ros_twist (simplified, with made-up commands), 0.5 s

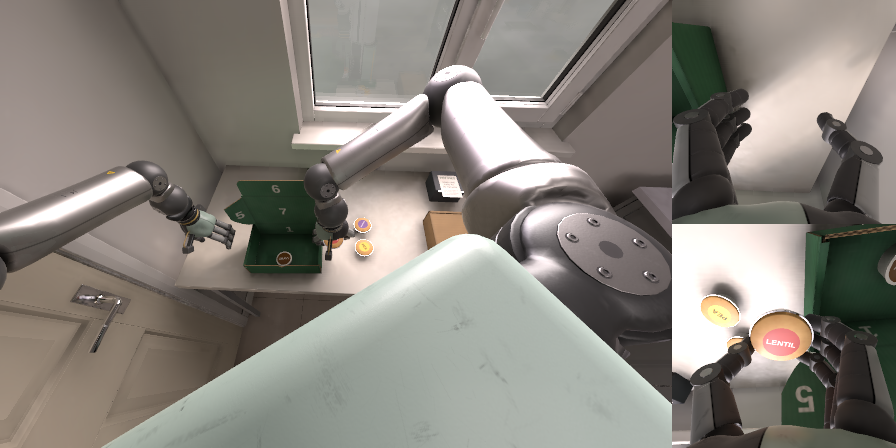R 427 -204 116, 21 -13 -97, 53 85 0, 56, tips 0 -41 145, 23 30 147, 0 33 147, -23 20 146. L 625 136 94, 5 -4 -100, 54 84 -1, 79, tips 0 49 145, 23 -48 146, 0 -47 147, -23 -47 147. Base. Head -30 58. Camera 117 -35 758, 46 -27 -85, -50 -86 0

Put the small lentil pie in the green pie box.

right_twist: {linear: {x: 0.155, y: 0.185, z: -0.002}, angular: {x: 0.00, y: 0.00, z: 0.00}}
right_gripper: {position: 0.041}
right_thumb: {thumb_x: 0.000, thumb_y: 0.000, thumb_z: 0.000}
right_index: {index_x: 0.000, index_y: 0.000, index_z: 0.000}
right_middle: {middle_x: 0.000, middle_y: 0.000, middle_z: 0.000}
right_ring: {ring_x: 0.000, ring_y: 0.000, ring_z: 0.000}
left_twist: {linear: {x: 0.000, y: 0.001, z: 0.000}, angular: {x: 0.00, y: 0.00, z: 0.00}}
left_gripper: {position: 0.079}
left_thumb: {thumb_x: 0.000, thumb_y: 0.000, thumb_z: 0.000}
left_index: {index_x: 0.000, index_y: 0.000, index_z: 0.000}
left_middle: {middle_x: 0.000, middle_y: 0.000, middle_z: 0.000}
left_ring: {ring_x: 0.000, ring_y: 0.000, ring_z: 0.000}
cmd_vel: {linear: {x: 0.000, y: 0.000}, angular: {z: 0.000}}
head: {pan: 0.00, tilt: 0.00}
